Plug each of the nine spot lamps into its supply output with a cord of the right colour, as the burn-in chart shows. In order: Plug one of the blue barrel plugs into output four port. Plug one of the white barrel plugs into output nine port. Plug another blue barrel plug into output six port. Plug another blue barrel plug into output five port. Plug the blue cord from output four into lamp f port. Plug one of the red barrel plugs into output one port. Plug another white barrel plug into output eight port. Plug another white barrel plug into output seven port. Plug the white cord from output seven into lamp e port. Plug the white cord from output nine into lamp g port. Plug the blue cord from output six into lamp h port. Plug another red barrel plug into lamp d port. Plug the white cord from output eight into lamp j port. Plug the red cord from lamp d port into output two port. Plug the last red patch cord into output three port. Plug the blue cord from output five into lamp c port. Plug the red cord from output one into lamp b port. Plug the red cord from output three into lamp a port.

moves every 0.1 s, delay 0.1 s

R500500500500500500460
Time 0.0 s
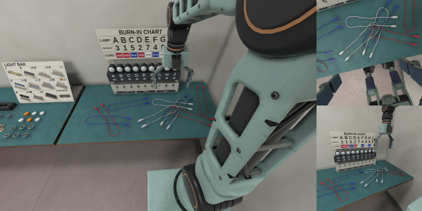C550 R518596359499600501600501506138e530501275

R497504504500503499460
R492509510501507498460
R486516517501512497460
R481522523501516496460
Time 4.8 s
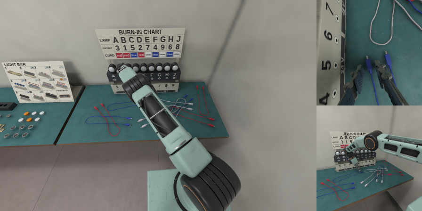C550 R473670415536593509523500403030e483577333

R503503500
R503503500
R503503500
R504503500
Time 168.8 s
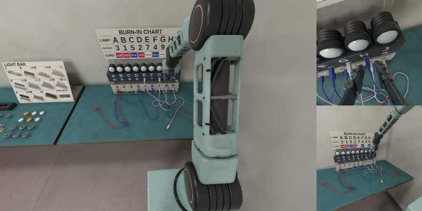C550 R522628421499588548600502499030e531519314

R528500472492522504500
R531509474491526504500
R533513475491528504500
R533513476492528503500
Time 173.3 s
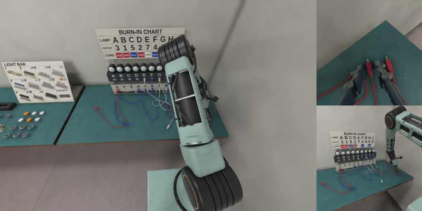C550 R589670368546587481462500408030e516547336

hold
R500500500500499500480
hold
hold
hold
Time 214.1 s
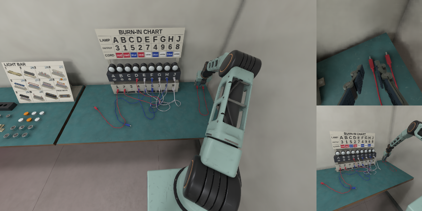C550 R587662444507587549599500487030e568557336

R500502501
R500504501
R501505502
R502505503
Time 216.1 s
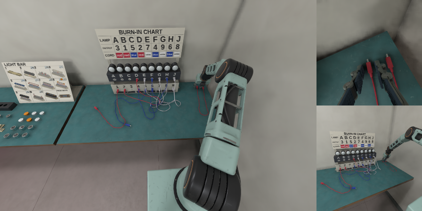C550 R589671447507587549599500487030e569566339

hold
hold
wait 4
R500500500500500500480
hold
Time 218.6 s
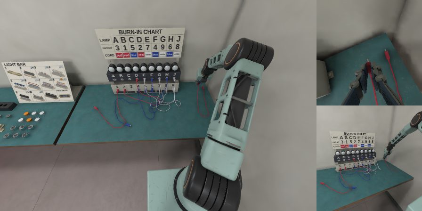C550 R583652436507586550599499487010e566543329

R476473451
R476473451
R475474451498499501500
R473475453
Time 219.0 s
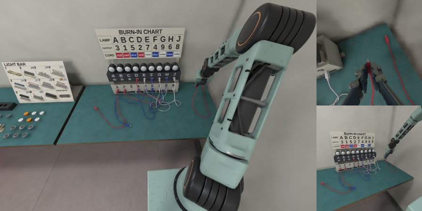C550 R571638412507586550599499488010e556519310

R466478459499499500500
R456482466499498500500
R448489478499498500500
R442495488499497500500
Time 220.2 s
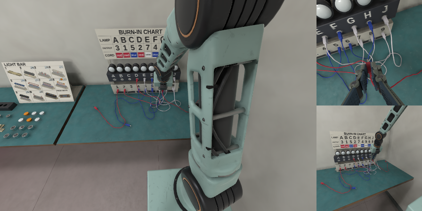C550 R503629393501587550600499498010e517509295

R440505500501497500500
R442508504501497500500
R443514510
R446520514500498501500
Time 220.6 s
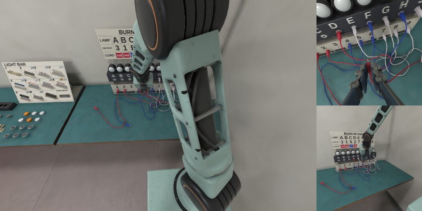C550 R477631394500587550600499502010e503515299

R448525518
R452526523
R460524531501499501500
R469521536
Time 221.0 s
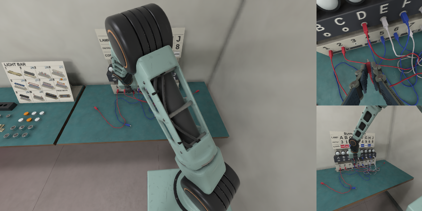C550 R456642402499587549600499503010e490529309

R482520538
R494520535
R500522523
R501524510
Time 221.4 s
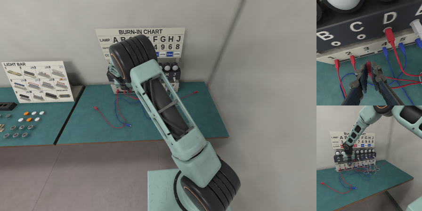C550 R449650416499587549600500504010e487540318

R501522503
R501516501
R502509500
hold
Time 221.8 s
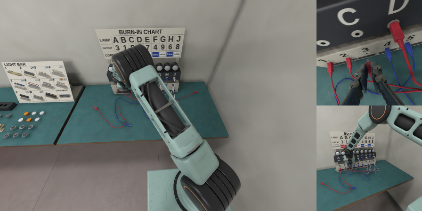C550 R449659418498586550600500504010e485547322

hold
R500500500
R500500503
R500500505
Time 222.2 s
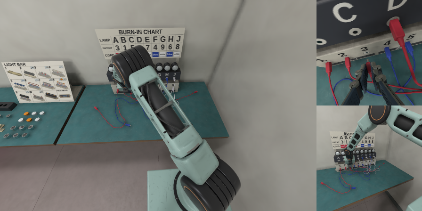C550 R449659419498586550600500504010e485547322

R501499506
R501499505500500499500
R500500505
R499500505
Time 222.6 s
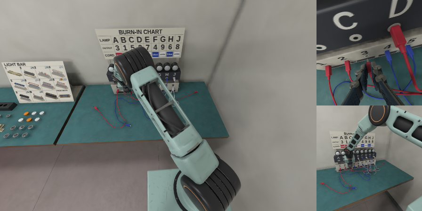C550 R449659421499587550600499504010e485549324

R499500505
R499500505
R500500505
R500500504
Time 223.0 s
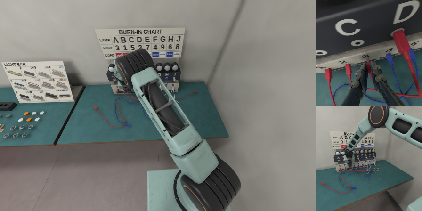C550 R449659423499587550600499504011e486550325

R500499505
R500499507
R500499507
R499499508
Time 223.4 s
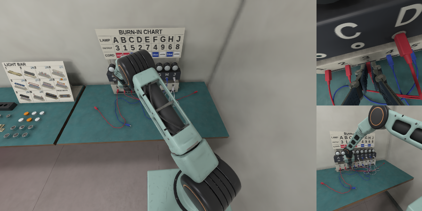C550 R449659424499587549600499504010e486551326

R499499509
R499499510
R499499511502500501500
R499499510
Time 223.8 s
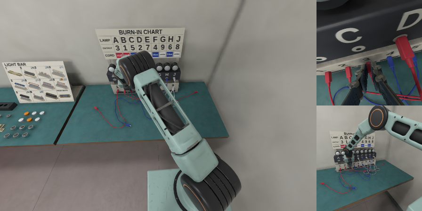C550 R449659426499587548600499504010e487553327

R500499510
R500499511
R500501501500500500500
R500500501501500500500
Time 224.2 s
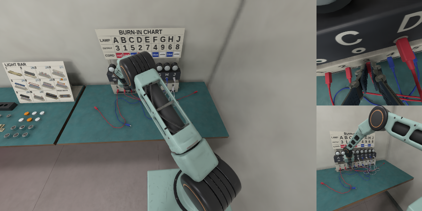C550 R449659426499588548600499504010e487553327

hold
hold
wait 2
R500499501501500501500
R500499500502500501500
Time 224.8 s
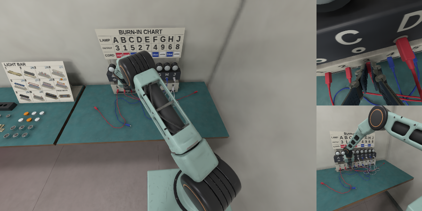C550 R449659426499587549600499504010e487552327

R500499499
hold
hold
hold
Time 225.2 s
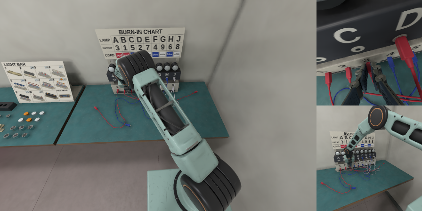C550 R449660425498587550600500504010e486552326

R500498499500500500519
hold
R500499499
hold
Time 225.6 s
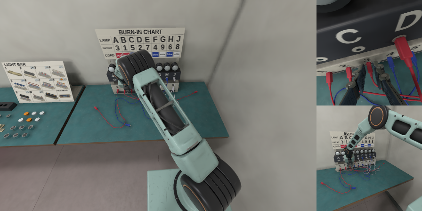C550 R449659425498586550600500504030e486551326

hold
hold
R501496497
R501489491
R500482483499502500500
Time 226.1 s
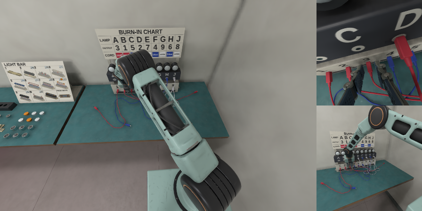C550 R449658424498586550600500504030e487549324

R500477475497507501500
R499479470495513503500
R499483468493520504500
R499489468492525503500
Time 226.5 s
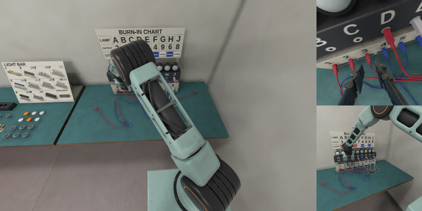C550 R449649413501589546599503490030e485540317

R499492468492527503500
R499493469492528502500
R499494469493528501500
R498495469494528500500
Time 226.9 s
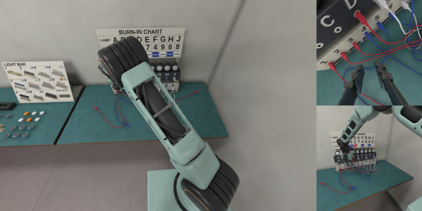C550 R448645400513594532587505452030e481539311

R498495469495528500500
R499497469496528499500
R499501470497528497500
R498504469497528496500
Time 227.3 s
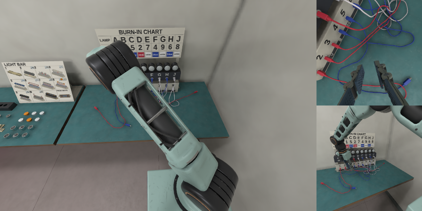C550 R447644388522595520564501423030e477540308

R498506469498528495500
R499507469499528494500
R498508469500528494500
R498508470501527493500
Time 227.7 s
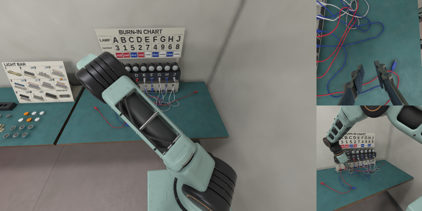C550 R447646374534594505527496404030e470545306

R499508471501525492500
R499510473502523492500
R499513477502521492500
R499518482501516494500
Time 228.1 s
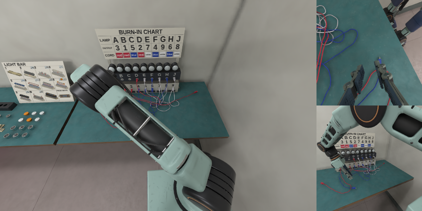C550 R446650360544589491485498401030e464554303

R500524488501510496500
R500524494501505498500
R500520497
R500513500
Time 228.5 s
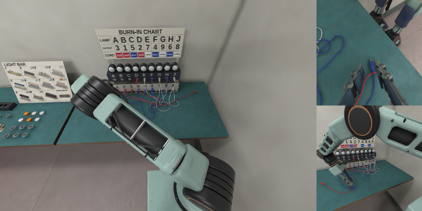C550 R445659356548587486472500404030e461560304

hold
R500500500500500500500
hold
hold
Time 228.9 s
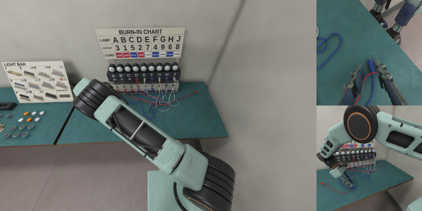C550 R445662356548587486471500404030e461562304

R500501500
R500503500
R501505499
R502505499
R502505498
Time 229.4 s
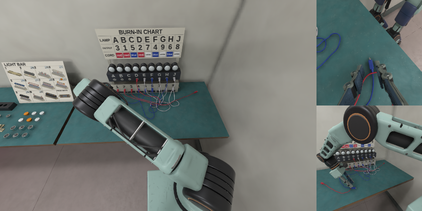C550 R446663355548587486471500404030e461562304

R503505498500501500500
R503504498
R503504498
R502504498
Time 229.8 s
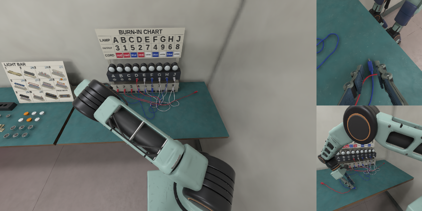C550 R447665355548587485471500404030e460562304

R502505498500501500500
R502505499
R502505499
R501505499
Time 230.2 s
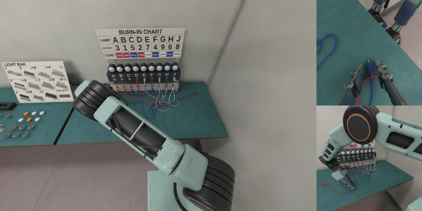C550 R448667354548587485470500405030e460563304

R500505500
R500505500
R500505500
R500504500
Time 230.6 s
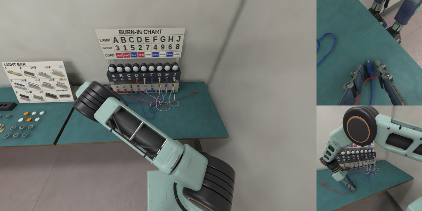C550 R448670354548587485470500405030e460564305

R500503500
R500503500
R500503500
R499503500
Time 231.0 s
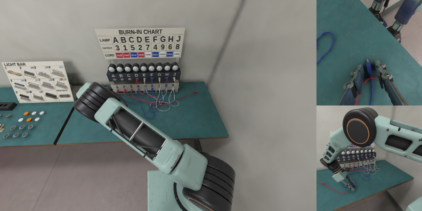C550 R448671354548587485470500405030e460565305

R500500500
hold
hold
hold
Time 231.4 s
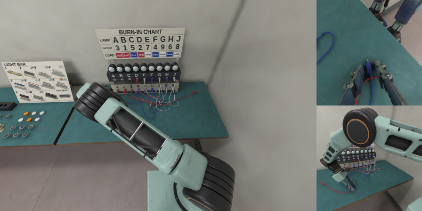C550 R448671354548587485470500405030e460565305

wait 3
R499499500500500500490
R499499500500500500490
R500500500500500500483
hold
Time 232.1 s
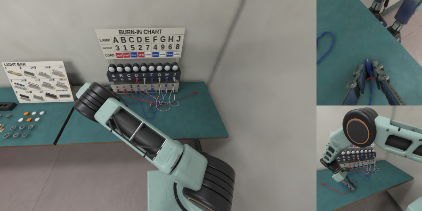C550 R448671354548587485470500405014e460565305

hold
R500500500500500500497
hold
hold
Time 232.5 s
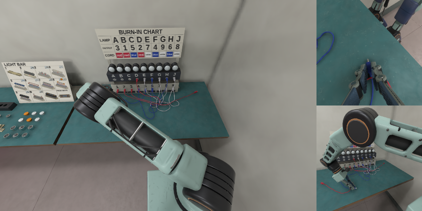C550 R448671354548587485470500405011e460565305

R500491500
R500480501500499500494
R500470505499495502494
R501467511498490504494
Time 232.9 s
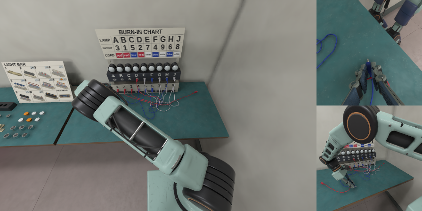C550 R448663354547587486473499404011e461559304

R501470518498483507500
R500477523498477509500
R500483526498474508500
R501485528499472508500
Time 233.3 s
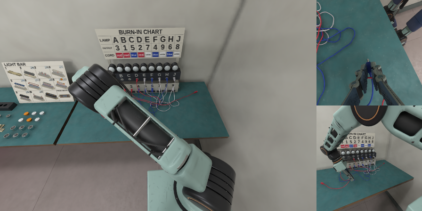C550 R448654362540591495499495400011e465550303

R501485528499472507500
R500485526500472506500
R500486527501472505500
R500485527502472504500
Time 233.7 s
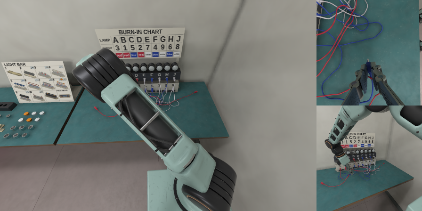C550 R449646376529595511545497411011e474540304

R501485527503472503500
R500486527503471502500
R500486527504471501500
R500487527505472501500
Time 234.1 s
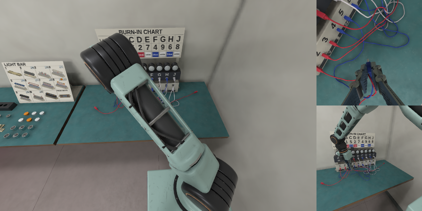C550 R449640387518595526578502438011e481533305

R501486527506472499500
R500486527507472498500
R500487526507474497500
R500488526507476497500
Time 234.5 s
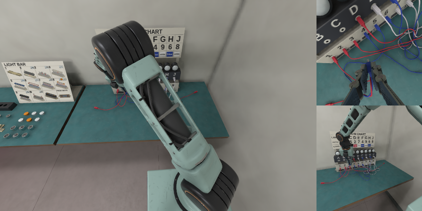C550 R449634399507591540597504475011e487529307

R500492527507479497500
R500495530507481497500
R500501530505488498500
R499505527502494499500
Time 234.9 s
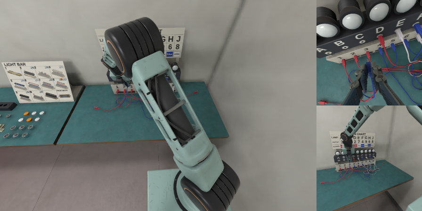C550 R449632412499587549600500501011e491530311

R499507522501497499500
R499506516501499500500
R500503508
R500501503
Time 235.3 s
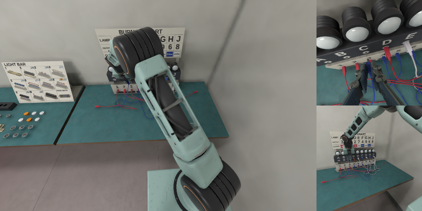C550 R449635419498587550600500504011e491535316

hold
hold
hold
R500500501
R499499503
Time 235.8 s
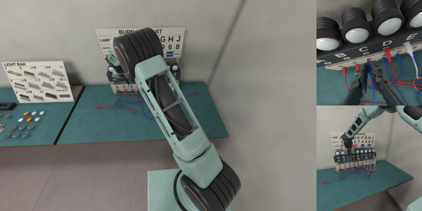C550 R449634419498587550600500504011e491535317

R499500505
R500500505
R500500505
R500500505
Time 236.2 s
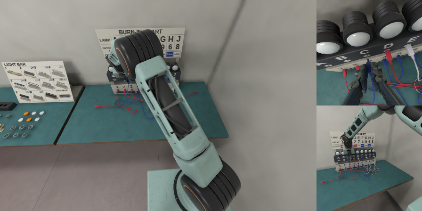C550 R449634421498587550600500504011e491537318

R500500505
R500499505500500501500
R500499505
R500500505
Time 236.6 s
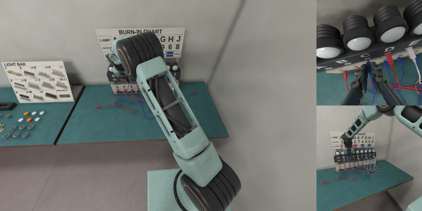C550 R449634423498587550600501504011e491538320

R499500505
R499500506
R500500507
R500500508
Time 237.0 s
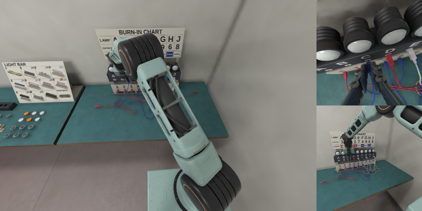C550 R449634424498587549600500504010e491539321

R499500509
R499500510
R499500511
R499500510
